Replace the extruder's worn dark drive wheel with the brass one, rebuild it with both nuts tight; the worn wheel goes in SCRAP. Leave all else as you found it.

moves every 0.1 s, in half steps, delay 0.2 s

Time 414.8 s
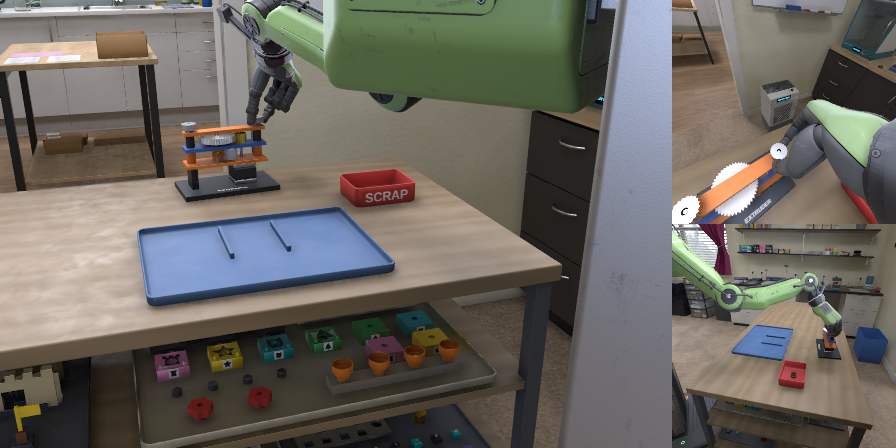C521 R461564556469595502540511591016t515525624i515567625m506544563r490542556e512525475

R492498499498406451500m500498507r500498506
R491498494508402451500m500500506r500499506
R491502492516400451500m500501505r500499505
R493502490524406452500t500505500i500496500m500501504
R494504489532412456500
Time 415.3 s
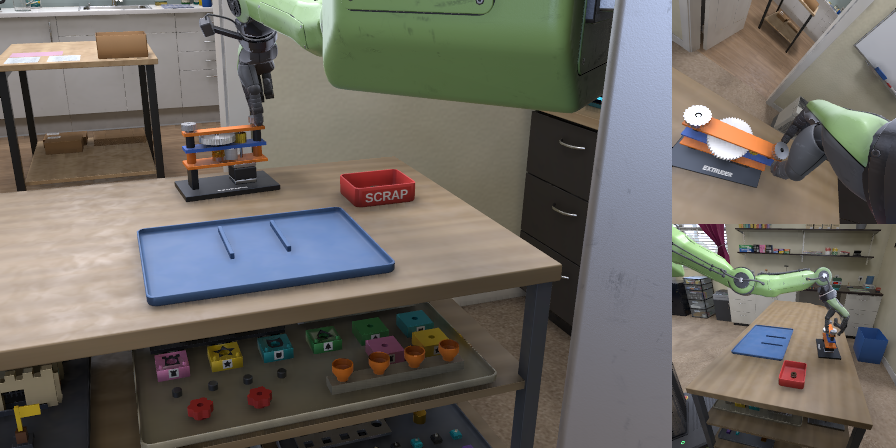C521 R460564555516598494470511595020t515522624i515571625m506542570r490540563e505518477

R498506487538420461500i500496500
R500506487543430468500t500504500i500496500
R502504489536450478500t500501500i500499500
R501502494519476488500t500503499i501495499
R500500500497502500500t500507498i501490497m500500497r500500498
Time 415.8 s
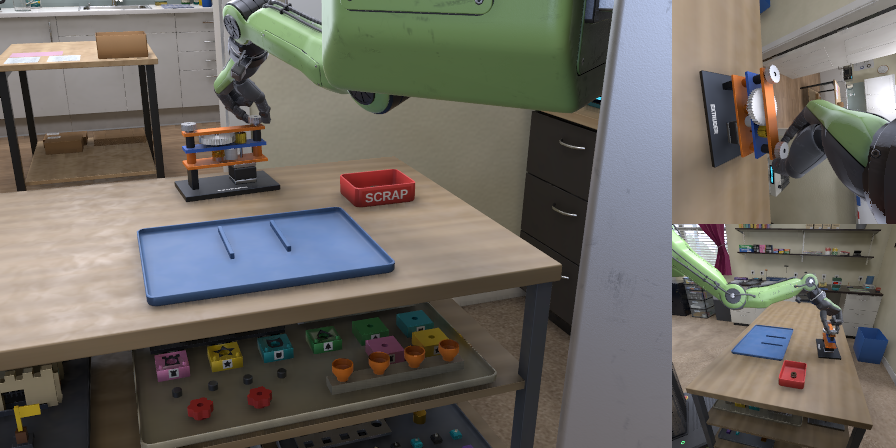C521 R460564555537576553412512546013t516528624i515569626m507543574r490540566e516535469

R498498504478528511500t501512497i502485496r500500497
R498496507467550522500m500500497
R500494510462562529500t501511497i502486497m500500497r500500497
R503494510464570532500t502512497m500500497r500500497
R504496509469578538500t501510497i501490497m500500497
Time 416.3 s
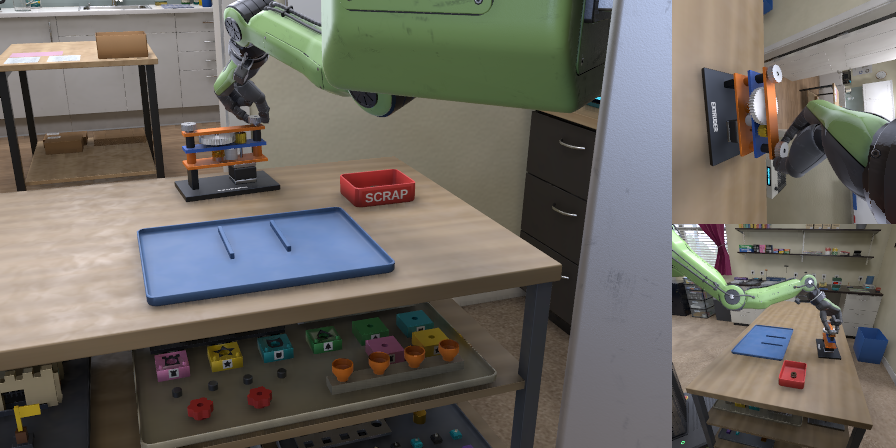C521 R460564555539583540418511556010t515530624i515567625m507543571r490540563e511530471

R506496508476582541500i501490497m500500497r500500497
R509496506481586542500t502509498i501492498m500500497
R511498504490588543500t502505499i501496500m500500497r500501497
R511498502497588542500m500501498r500501499
R510498497505582544500r500502499
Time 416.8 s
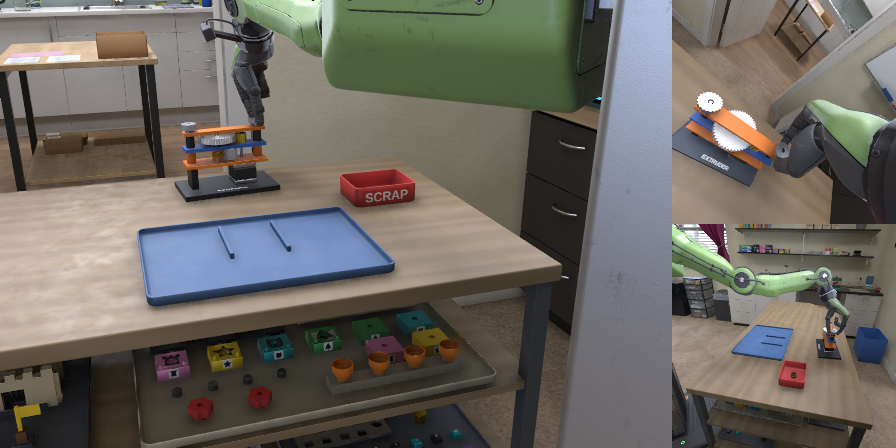C521 R460564555515599492473512596011t514529624i515566625m507544566r490540559e504517477

R509500496511576544500i500496499m500501500
R509502496514566545500t502507498
R510502493518552544500
R508502494516534535500t501504499i500498499
R503502498509516518500t500500501i501500500
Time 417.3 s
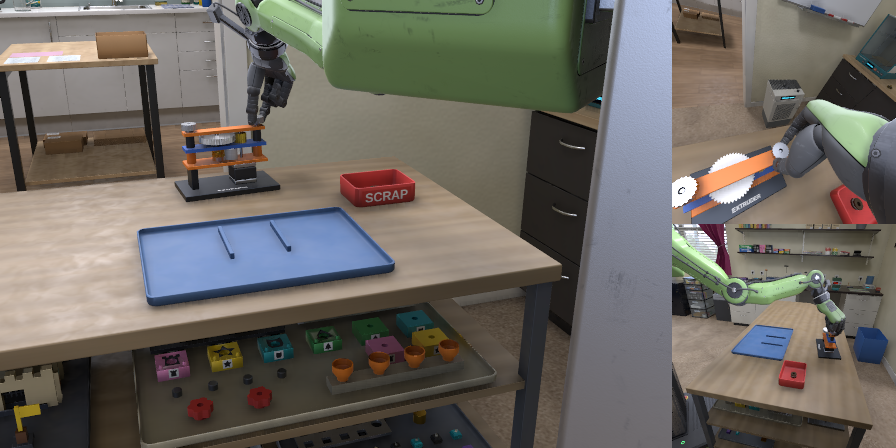C521 R461564555469595502541511591012t515528624i515566625m507545564r490542557e513527474

R498500504498494494500t500498500i501502500
R492498509483468468500t500498500i500504501
R489496508478444451500t500497499i500505500
R488496507482426449500t500497500i500504500
R490498503490414450500
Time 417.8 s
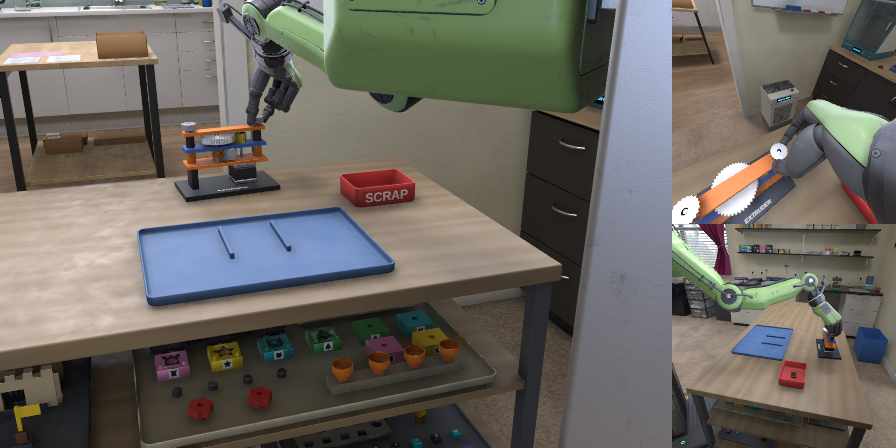C521 R462564556465593507545511589016t515525624i516567625m507545564r490542557e515529474

R492498499498404451500i499501500m500499505r500499504
R491500494508402451500m500499507r500498506
R491502492516402451500m500499507r500498506
R493502490525406454500t501506500i500495500m499500506r500499505
R496504488532412456500
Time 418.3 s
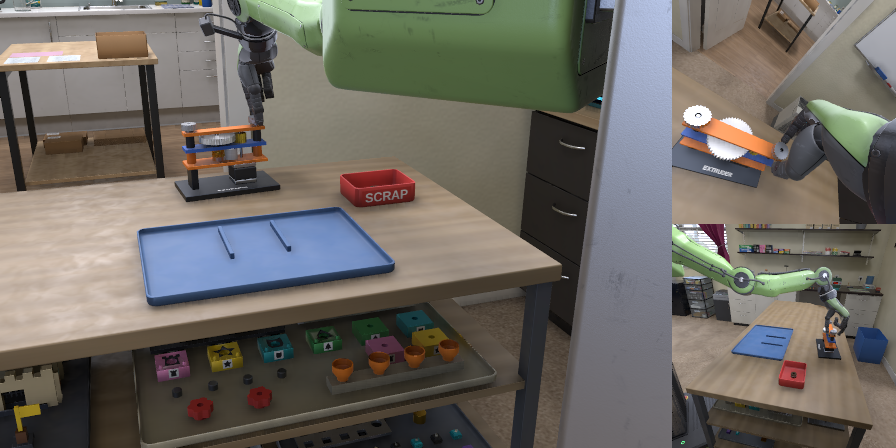C521 R460564555516598494470511595020t514522624i515571625m507544569r490541561e505518477

R498506487538420461500i500495500r500500502
R500506487543430468500t500501500i500498500
R502504489535448476500t500504499i500494499m500500499r500500499
R501502494519474488500t500508498i501489497m500500497r500500497
Rt501512496i502484495
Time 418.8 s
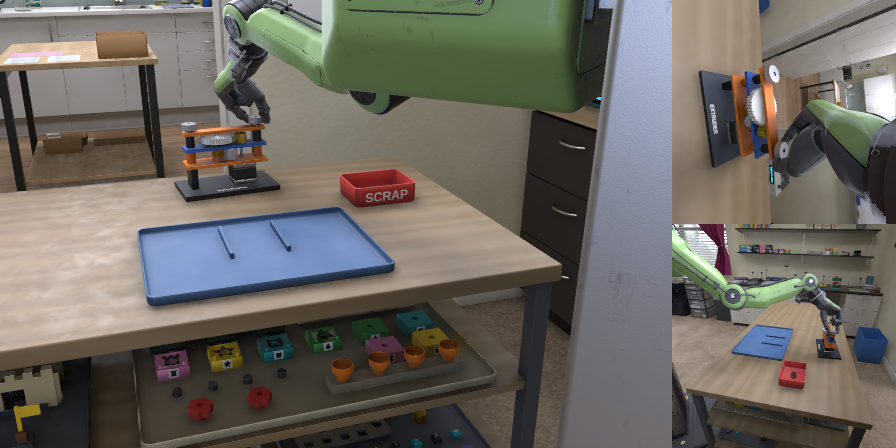C521 R460564555537576553412512546014t515528624i515569626m506543574r490540566e516535469

Rm500500497r500500497
Rt501512497i502485496m500500497r500500497
Rm500500497
Rm500500497r500500497
R500498500491510504500m500500497r500501497
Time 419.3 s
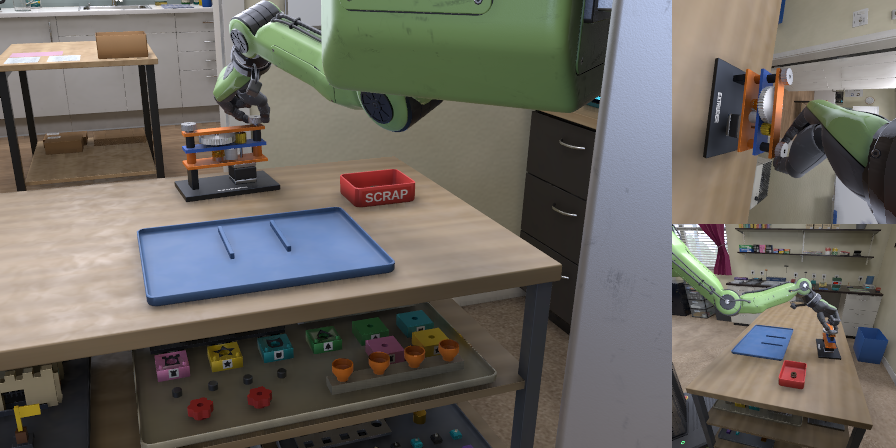C521 R460564555536572559409512540010t515531624i515567625m506544570r490540561e517536468

R498498504477530512500
R499496508466548521500m500500497r500501498
R500496510463560528500
R503496510465568534500
R506496511470576537500m500501498r500501499
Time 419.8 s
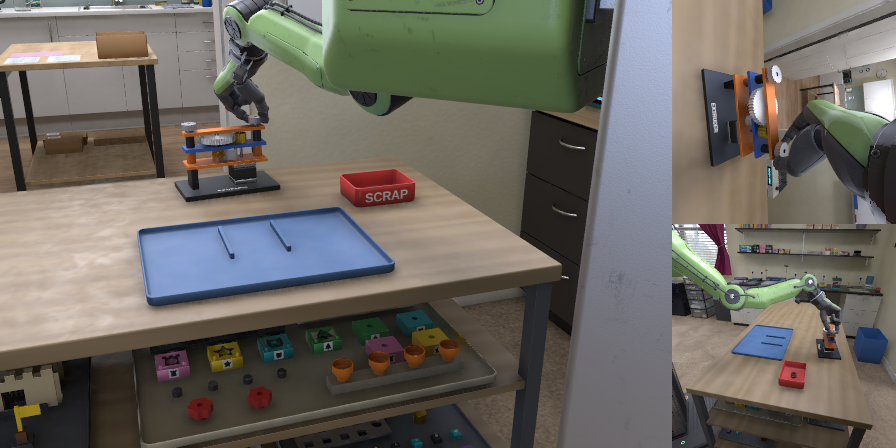C521 R460564555539586534422512561010t515530624i515567625m506544565r490541557e508527473

R507498510476582541500
R510498507481588542500
R511498504490588543500
R508500501497586542500t502511497i502489498r500501499
R509500498505582544500t502507498i501495499
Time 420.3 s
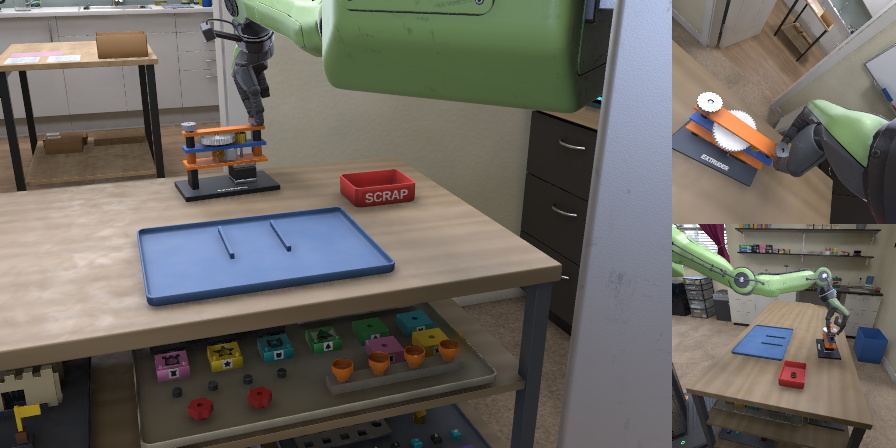C521 R461564555515599492473512596010t515530624i515566625m506545563r490542556e504517477

R509500496511576544500t503509497i501494498
R509502496515566544500t504511497i501492498
R508502494518552544500t504513497i501491498
R506500495516534535500t502507498i501496499
R503500498510516520500t499500500i500501500
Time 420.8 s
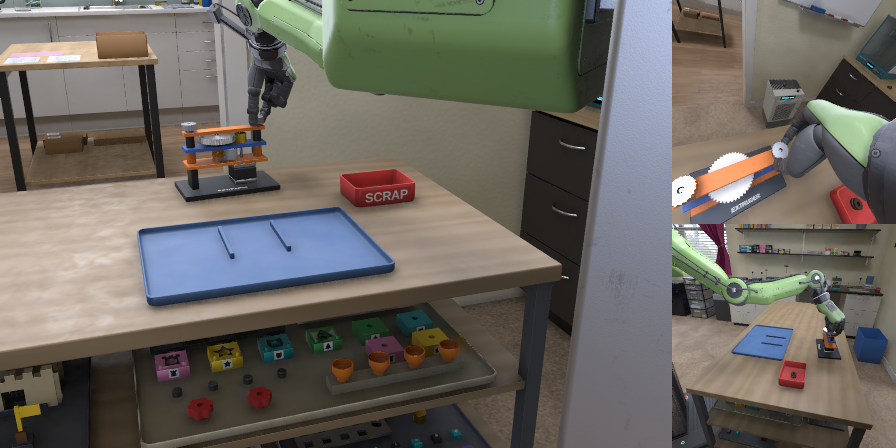C521 R461564555469595502540511591011t514529624i515565625m506545563r490543555e514527474

R497500502498494494500t500498500i500502500
R492498509485468466500t500497500i500504500
R489496508478444451500t500497500i500505500
R488496507482426449500t500497500
R490498503490414450500t501497500m500500502r500499502
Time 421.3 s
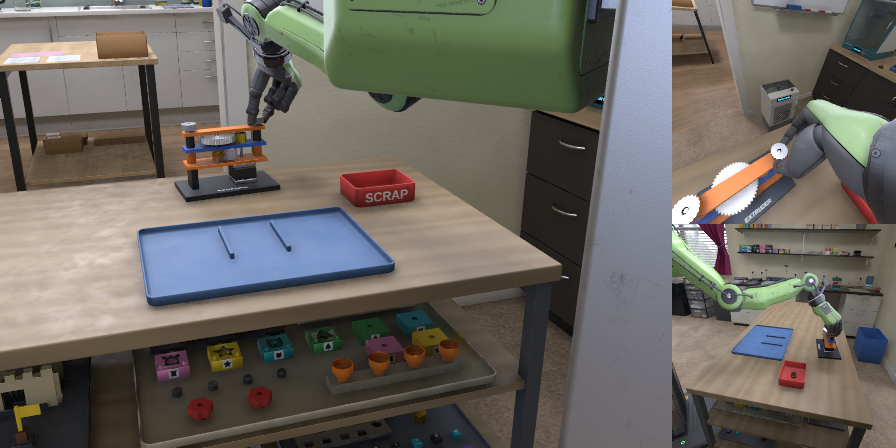C521 R461564555465593506544511589015t513526624i515567625m506545563r490543555e515529474

R492498499498404451500m500499506r500499505
R491500494508400451500m500500506r500499505
R491500492517402452500t501499500m500500506r500499505
R493502490525406454500t501505500i500496500m500500506r500498507
R496504488534410455500
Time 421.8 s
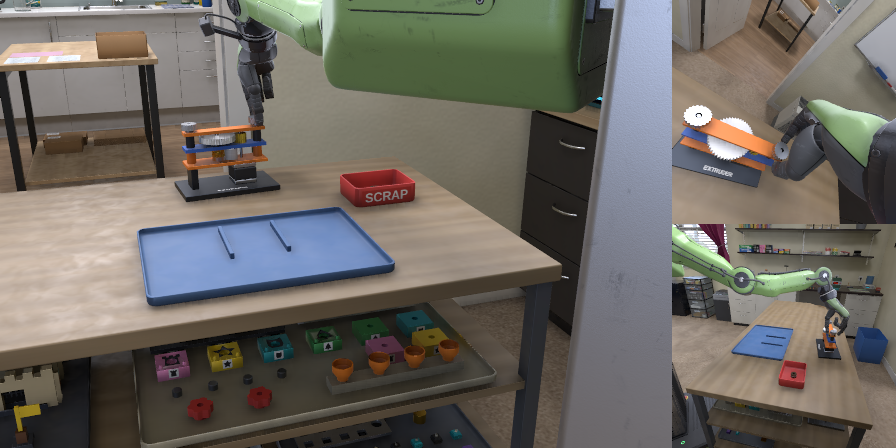C521 R460564555516598493470511595020t514523624i515571625m506544568r490542560e505518477

R498506487538420461500m500500503r500499503
R500506487542430469500t500504500i500501500
R502506489535450476500t500499500i500499500
R501502494519474488500t500503499i500495499r500500499
R498500501498502501500t500507498i501489498m500500497r500500497
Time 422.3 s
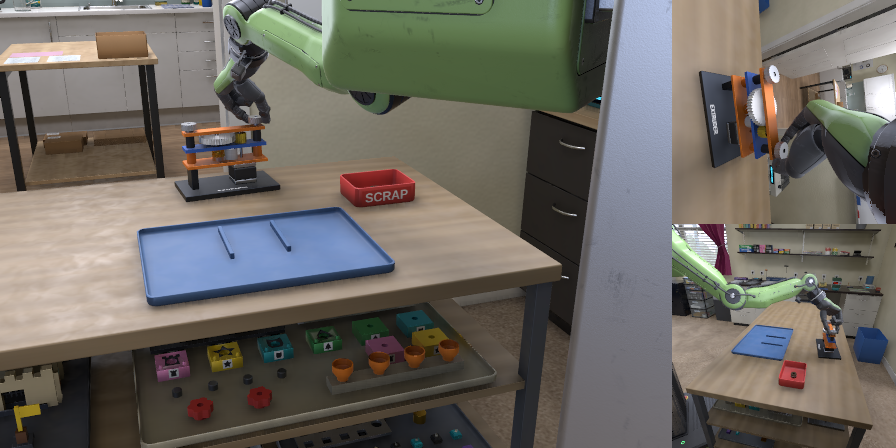C521 R460564554537576553412512546014t515528624i515570625m506544574r490540566e516535469

R499498506478530511500t501512497i502485496
R499494508466548521500i502486496m500500497r500500497
R500494510463560528500t501507499i501490498m500500497r500500497
R503494510465570534500t501506499i501493499m500500497
R506494511469578538500t501504499i500496500m500500497r500500497
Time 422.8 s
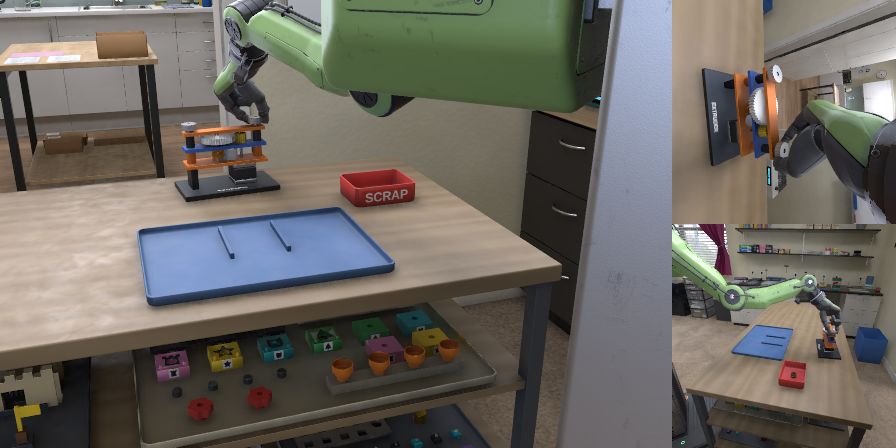C521 R460564555539585534421512560010t515530624i516566625m506544571r490540562e509527473

R509496508476582541500i500496499m500500497
R509498506481586542500m500500497r500501498
R511498504490588543500t501505499
R511498502497588542500
R510500497505584544500r500501499
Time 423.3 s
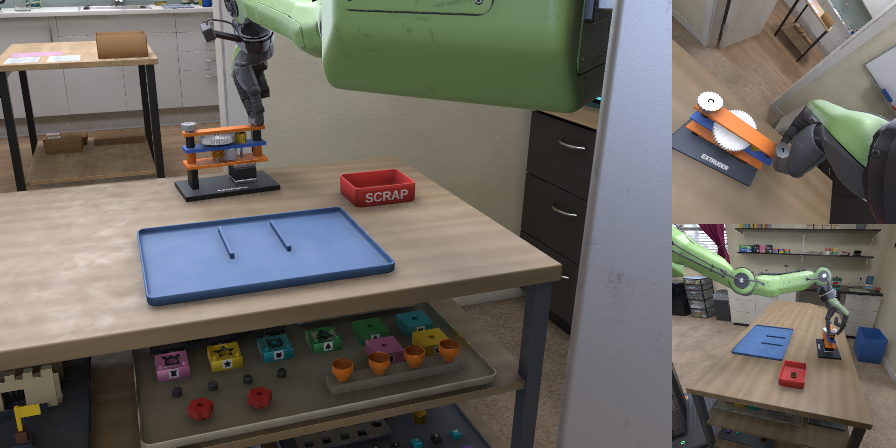C521 R460564555515599492473512595011t515529624i516567625m506544566r490540559e504517477

R509500496511576544500
R508502494515564544500t502507498
R508502494518552544500t503508498i500495499m500501499r500501499
R506502495516534535500t502504499i500498500
R502500499510516520500t500499500i500501500m500500501r500499500
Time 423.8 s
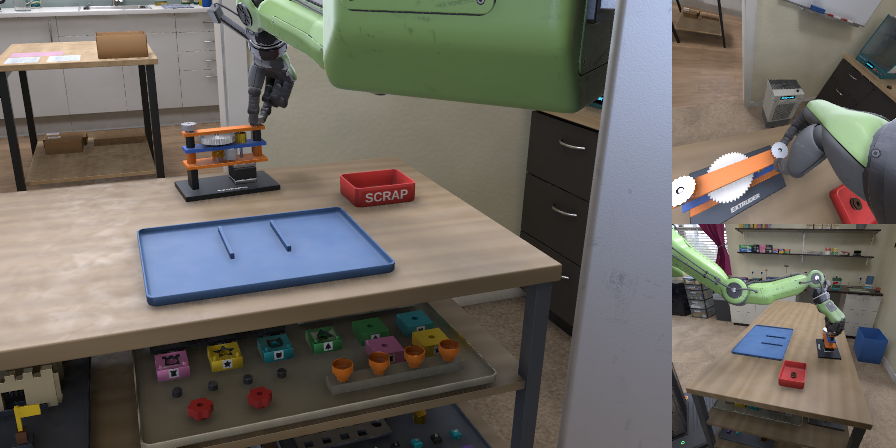C521 R461564555469595502540511591011t513529624i515565625m506544565r490542558e514527474

R497498502498494494500t500498500i500502500m500499501r500499501
R492498509483468468500t500497500i500503500
R487498510478444451500t501497500i500504500
R486496505483424448500i500502500
R490498503490414450500t501497500m500500501r500500501
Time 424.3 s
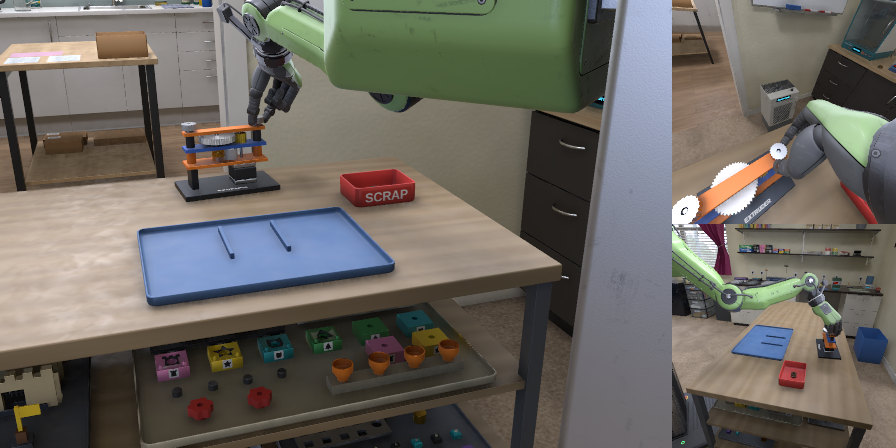C521 R462564555465593506545511589015t513526624i515567625m506544565r490541558e515529474

R493498500498406451500i500501500m500500504r500499504
R492498496508402451500t501498500i500502500m500500506r500499505
R491502492516402451500m500500506r500499505
R492504489524404452500t501504500i500497500m500500505r500500505
R496504488532412456500i500497500r500500503
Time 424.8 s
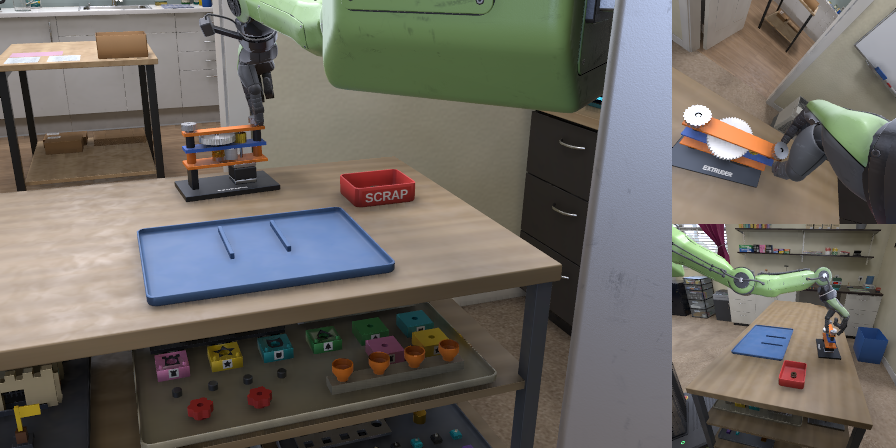C521 R461564555516598494470511595019t514523624i515570625m506544569r490541561e505518477

R499504488538420461500
R500506487543430468500t500503500i500502500
R502504489536448478500t500503500
R501502494519474488500i500501500
R499500498505492496500t500498500
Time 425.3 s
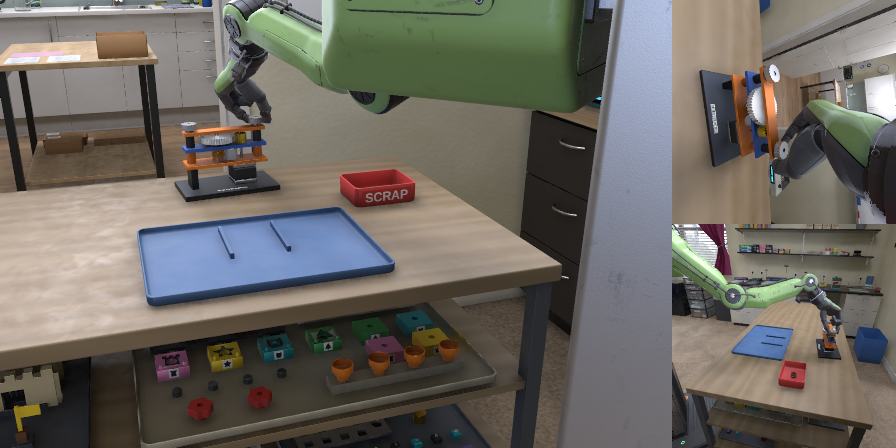C521 R460564555538579548414512550015t515527624i515570625m507543574r490540566e513533470

Rt500502499i500495499m500500499r500500499
Rt501508498i501490498m500500497r500500497
R500500500t501513497i502487497
Rt500508498i501490498m500500497r500500497
R500498500492510506500t500508498i501490498m500500497r500500497
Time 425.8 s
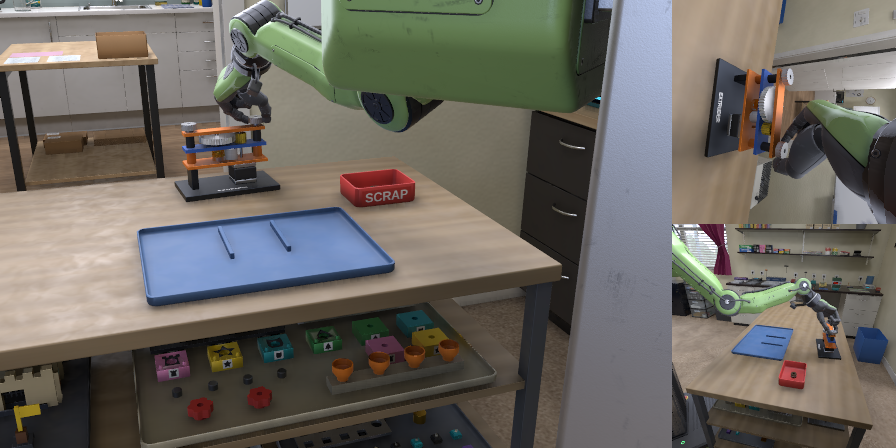C521 R460564554536572559409513540010t516531623i515569625m507544572r490540564e517536468

R498498507478530514500i501489498m500500497
R498498511466548521500t501509498m500500497r500500497
R500496510463560528500m500500497
R503496510465568534500t501511497m500500497r500501497
R507498512470576537500
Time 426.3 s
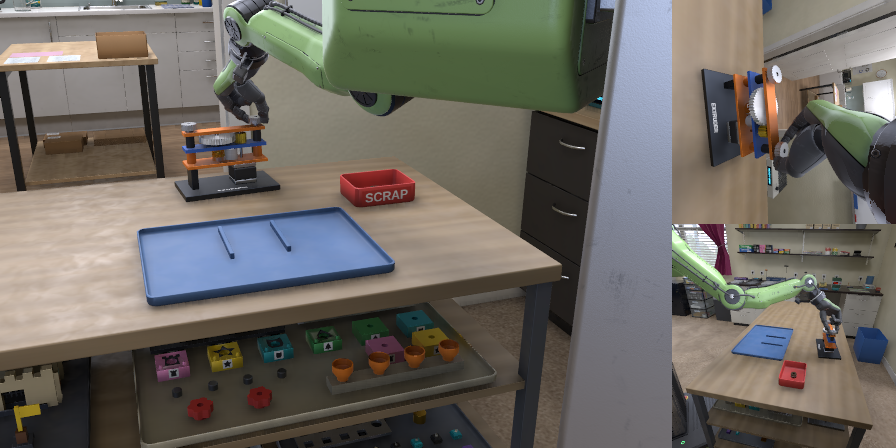C521 R460564555539583539418512557010t515531623i515567625m507544568r490540560e511530471

R508498511476582541500t502512497i501490498m500500497r500501498
R509498508481586542500
R510500507490588543500t502513496i501489497m500501498r500501499
R512500503497588542500i501490497
R512500499502584543500r500501499
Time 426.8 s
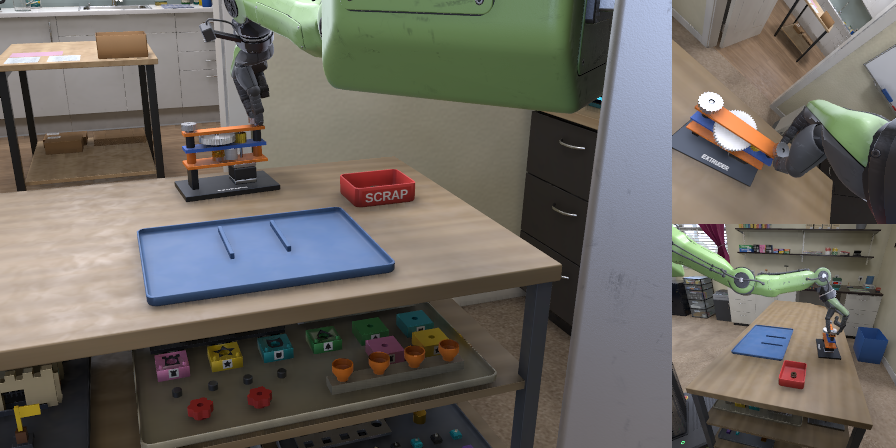C521 R460564555510599490480512597010t515530624i516566625m507544563r490542557e505517477

R512502496510576543500t501515496
R511502494515564544500
R511502494521552544500
R509502496516536535500t501507498i501495499
R506502498509516518500t501500500i500501500
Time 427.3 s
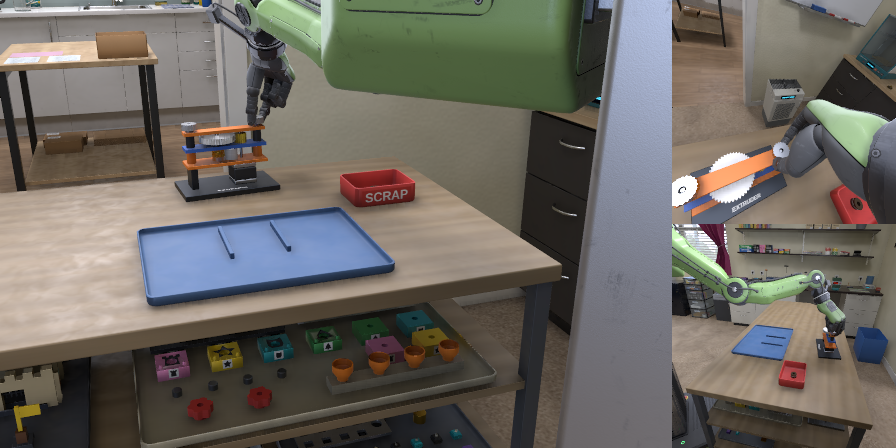C521 R461564555469595502540511591011t515529624i515565624m507545563r490543556e513527474

R500500503498494494500t501499500i500502500
R495498506486468468500t500499500i500503500
R489496508480442453500t500499499i500504500
R486498505483424448500i500501500
R490498503490412450500
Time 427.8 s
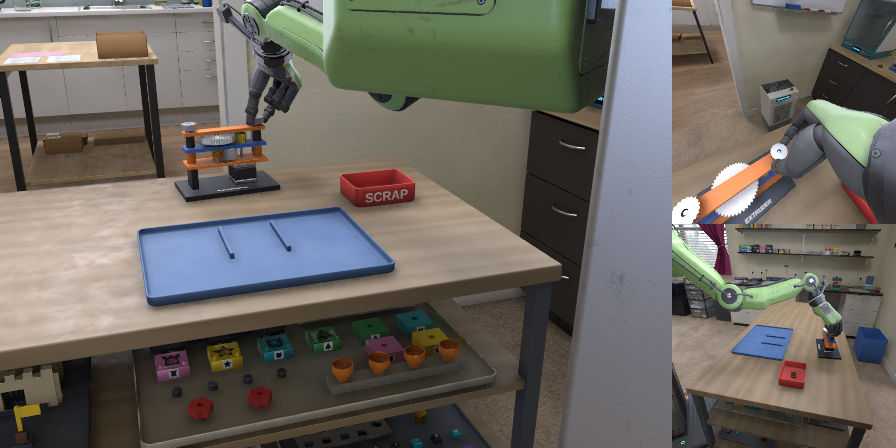C521 R462564556469595503540511591016t516525625i516567624m507545563r490543556e512525475

R492498499498406451500
R491498494508402451500t499498500i499501500m500499505r500498505
R491502492516400451500t499497501i499503501m500498507r500497506
R491502492524406452500t499503501i499499501m499499511r500498509
R494504489533412458500i500497501
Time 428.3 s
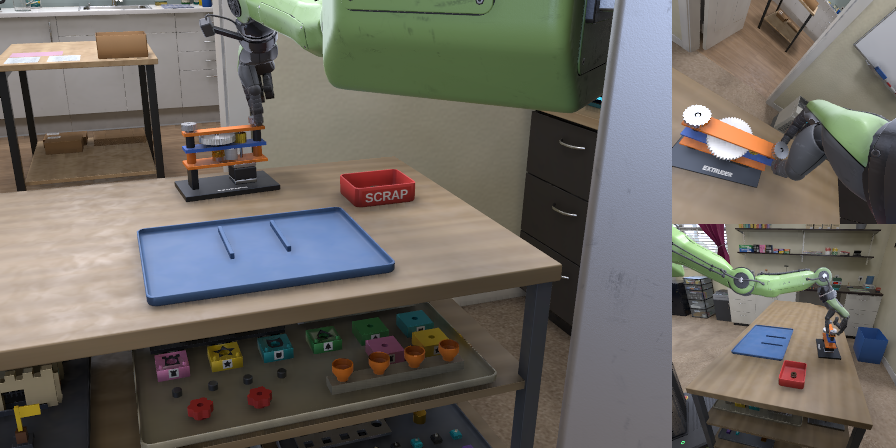C521 R461564555521598497462511592017t515524624i515569624m507544565r490541558e505519476

R498506487538420461500t500506500i500495500r500500504
R500506487543430468500t500502500i500498500m500501501
R502504489535450476500t500505499i501494499m500501499r500501500
R502502493519474488500t501509497i502489497m500500497r500500497
R500500500498502501500t501513496i502484495m500500497
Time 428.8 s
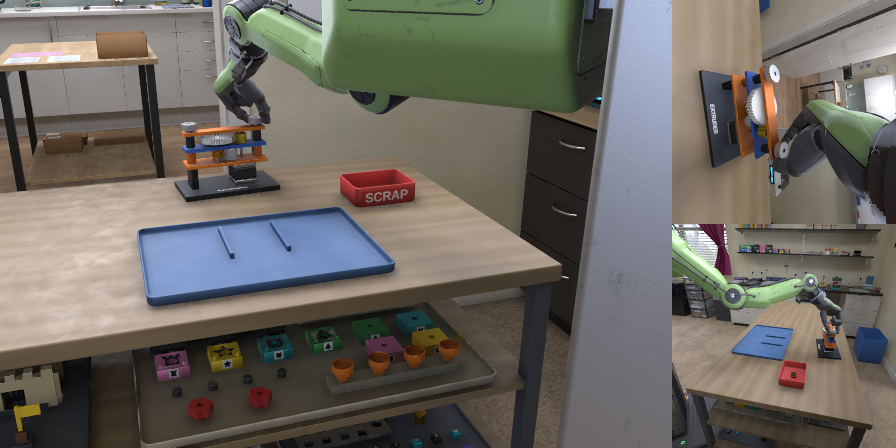C521 R460564555538579548414511550013t515528625i515568626m506543574r490540566e514533470

R498498504477530512500m500500497r500500497
R499496508466550521500t501511497i502484496m500500497r500500497
R500494510463562528500t501512497m500500497r500500497
R503494510465570534500i502486496m500500497r500500497
R506496511469578538500m500500497r500501497
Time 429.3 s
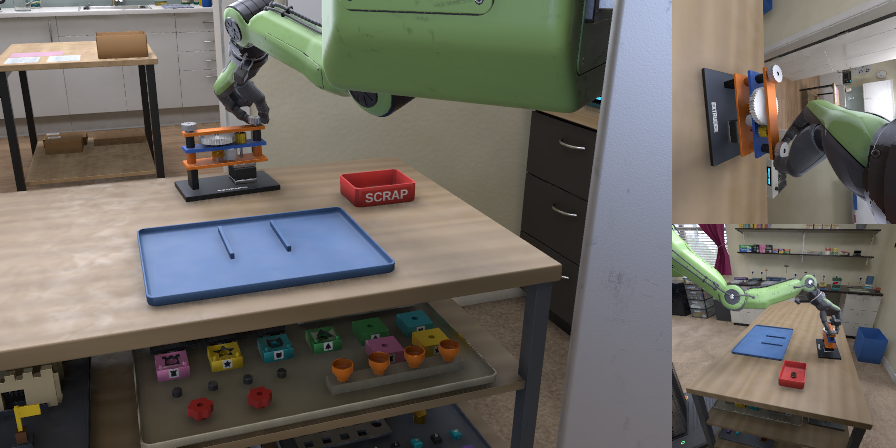C521 R460564555539583540418512556009t515531624i515567625m506543570r490540562e511530471

R507496510476582541500
R509498506481586542500t502514496i502487497m500500497r500501498
R511498504490588543500
R511498502497588542500
R512500499504582542500t502514496i502488497m500501498r500501499
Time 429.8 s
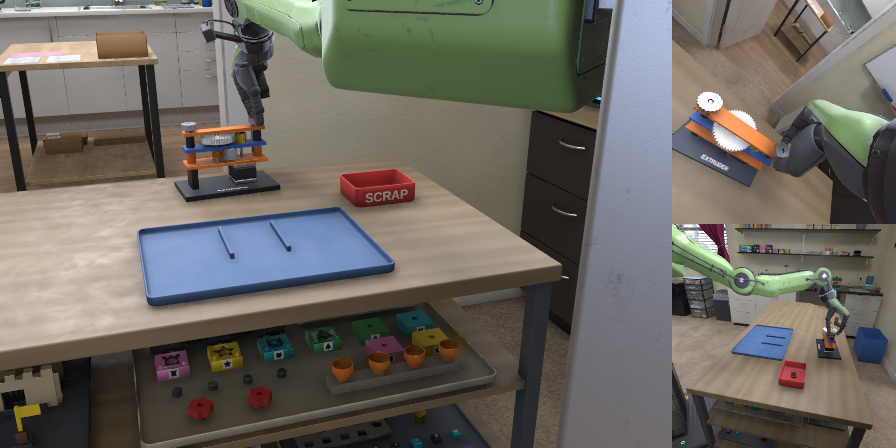C521 R460564556515599492473512596010t515530624i515565625m506543565r490541558e505517477

R510502497510576543500
R511502494514566545500
R510502493518552544500
R508502494516534535500t501507498i501494498
R503500498510516520500t501500500i500501500
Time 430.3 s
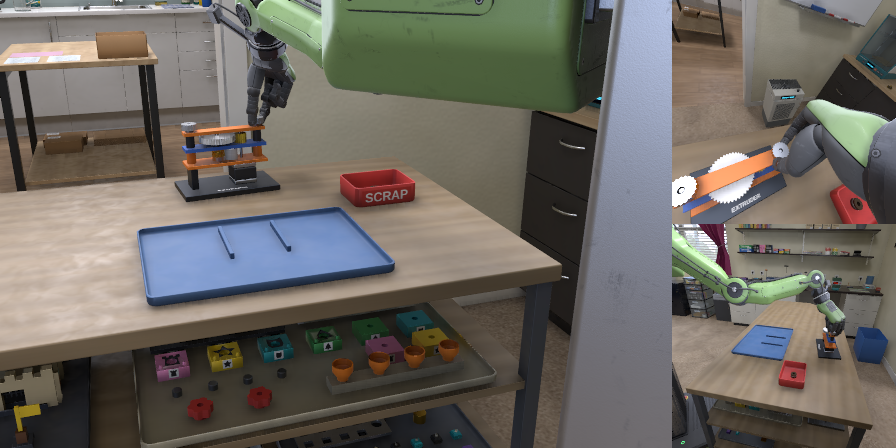C521 R461564555469595502540511591011t515529624i516565625m506544563r490542556e513527474

R498500504498494494500t500499500i500502500
R492498509483468468500t500498500i500504500
R487496510478444451500t500498499i500505500
R488498507483426448500t500496499i500505500m500499503r500499502
R490498503490414450500t500496500m500499507r500499505
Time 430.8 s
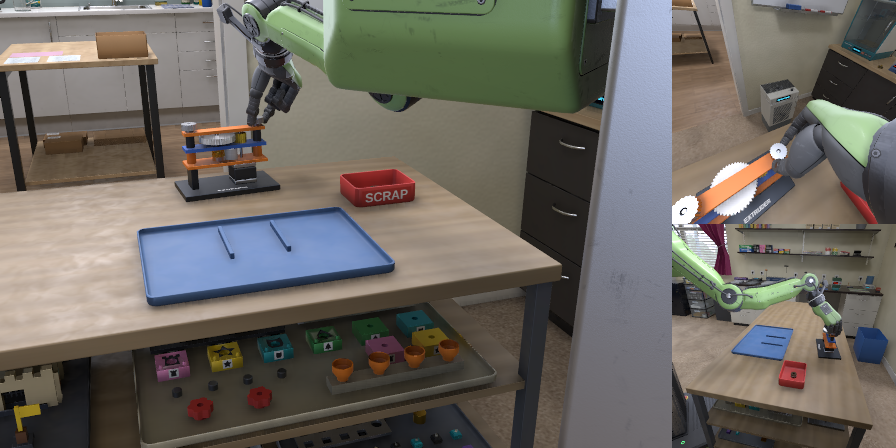C521 R462564555465593506545511589015t515526625i516566625m506544562r490543556e515529474

R492498499498406451500i499502500m500499509r500499505
R491498494508400451500t500499500r500499506
R490502493517400452500m500500505r500499505
R491502492525406454500t500505500i500496500r500499504
R496504488532412456500
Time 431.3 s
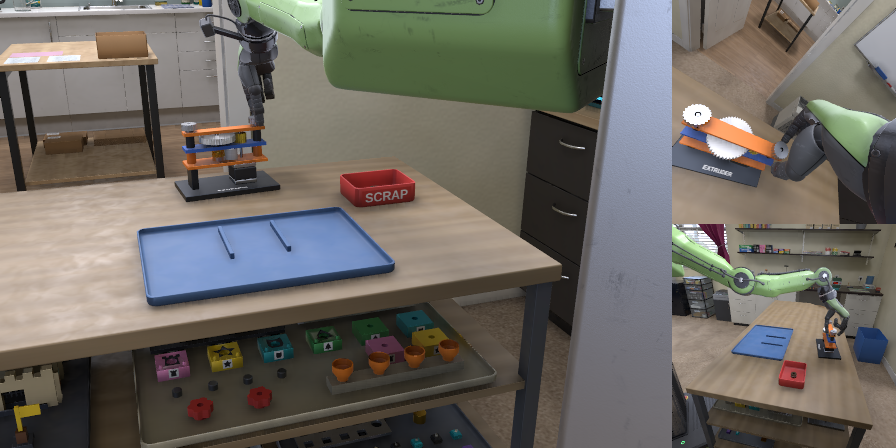C521 R460564555521598497462511592021t515522624i515572625m506543572r490541563e505519476

R499506486538420461500i500496500
R500506487543430468500t500504500i500496500
R500504490535448476500t500504500i500501500
R501502494519476488500t500501500i500499500
R500502497506492498500t501502499i501494499
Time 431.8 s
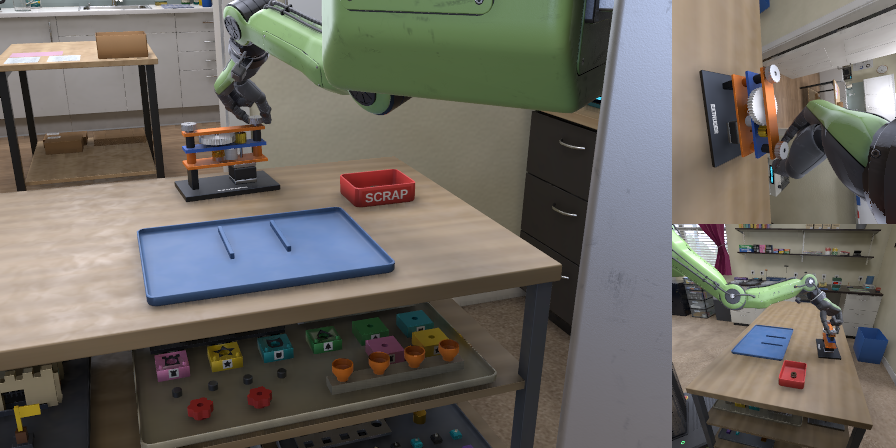C521 R460564555537576553412512546014t515528624i515569626m506543574r490540566e516535469

Rt501506498i501489498m500500498r500500497
Rt501512497i502484496m500500497
Rm500500497r500500497
Rt501511497i502485496m500500497r500500497
R501498502491510504500m500500497r500500497
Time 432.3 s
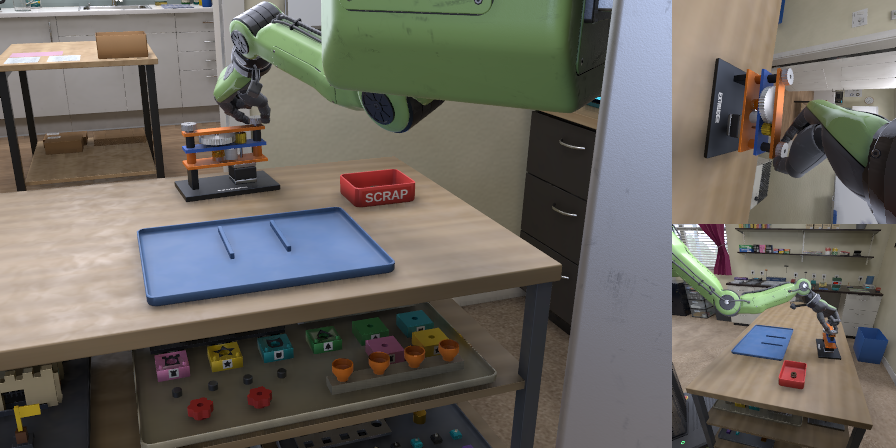C521 R460564555536572559409512540010t515530623i515568625m506543572r490540564e517536468

R499496506476530511500m500500497r500500497
R499496508466548521500m500500497r500500497
R500496510463560528500
R503496510465570534500m500500497r500501498
R506496511469576538500
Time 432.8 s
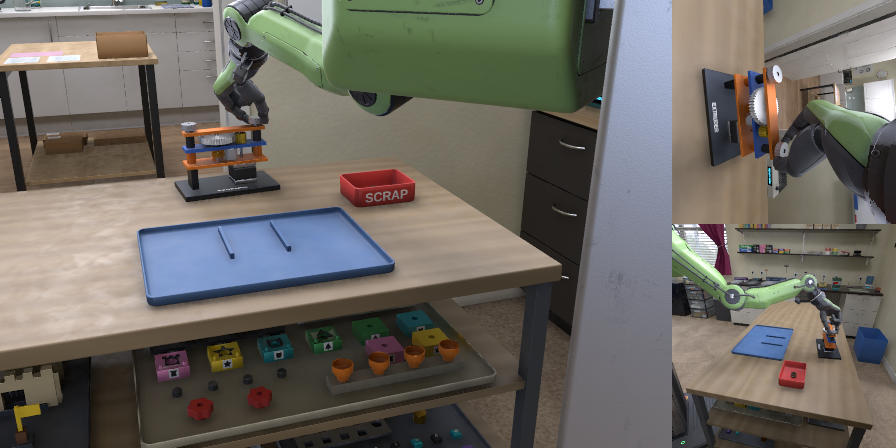C521 R460564555539583539418512556010t516530624i515567625m507543567r490540559e511530471

R507496510476582541500
R509498508481586542500t501513497i502487497m500501498r500501499
R511498504490588543500t501509498i501492498
R510498500497588542500t501506499i501497500m500502499r500501499
R509500498505582544500m500501501
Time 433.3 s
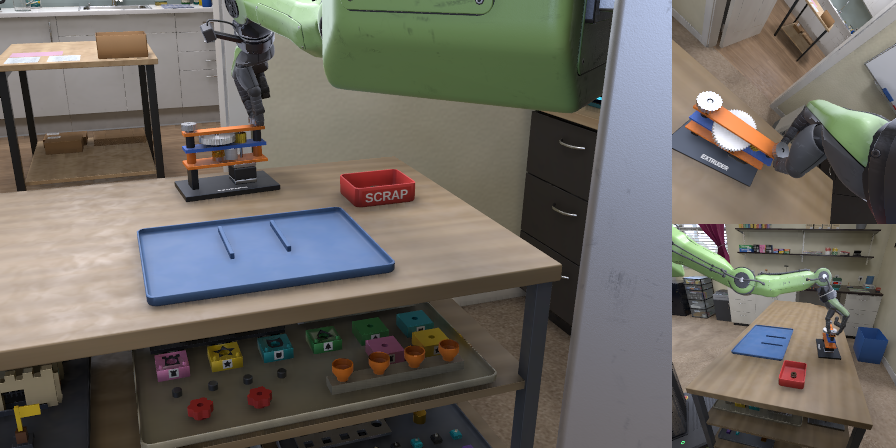C521 R461564556510599490480512597011t515529624i515565625m507544564r490542557e505517477

R510500497511576544500t502507498i501496499r500501501
R511502494515566544500t503509497i500495498r500501500
R508504494518552544500t503511497i500493498
R506502495516534535500t502506499i500497499
R503500498510516520500t500500501i501500501r500499500
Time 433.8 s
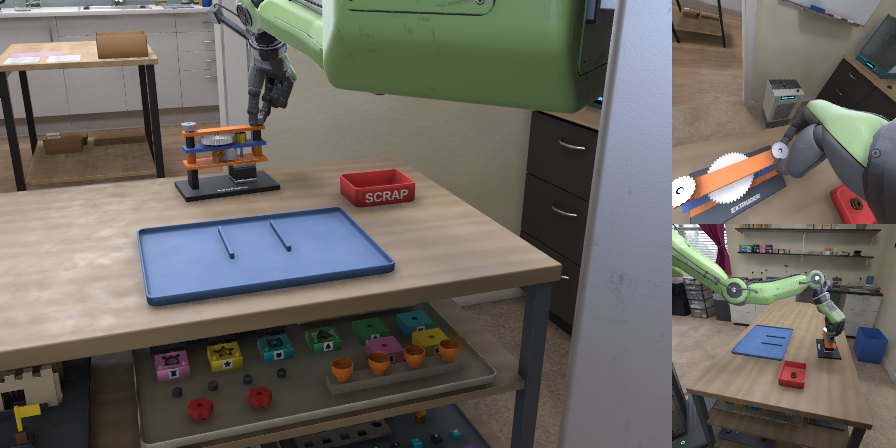C521 R461564555469595502541511591012t514528624i516565625m507545564r490543557e514527474

R498498504498494494500t500498500i501502500
R492498509483468468500t500497500i500503500
R489498508478444451500t500497499i500505500
R488498507483426448500t501497500m500499502r500499502
R490496503490412450500i499503500m500499505r500499505
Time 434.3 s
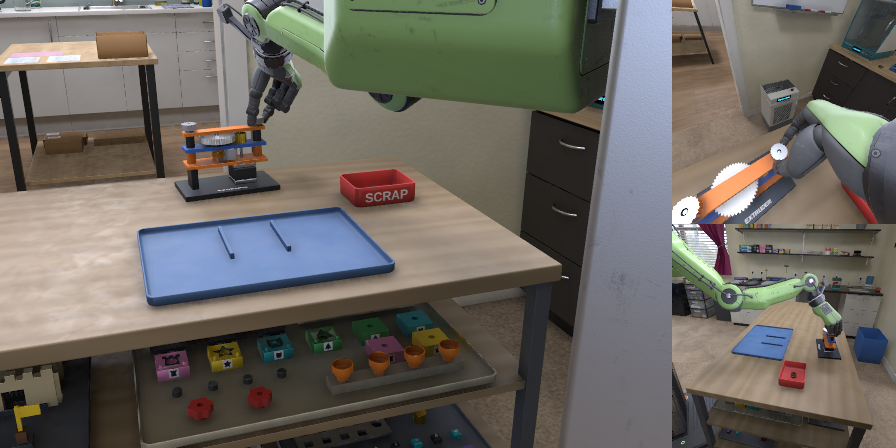C521 R461564556464593506545511589016t513525624i516567625m507545564r490542557e515529474

R492496499497404450500m500500506r500498506
R491500494508402451500m500500506r500499506
R491502492517402452500t501500500m500500505r500499504
R493504490525406454500t501506500i500496500m500499504r500500503
R496504488532412456500
